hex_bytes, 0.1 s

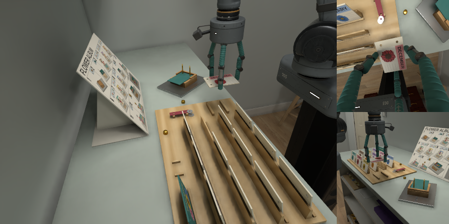R 161 337 650, -1 100 1, -63 -1 78, 87. Camera 461, -5 58 82, 100 9 0

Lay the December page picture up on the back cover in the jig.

8057F87F080080080067B
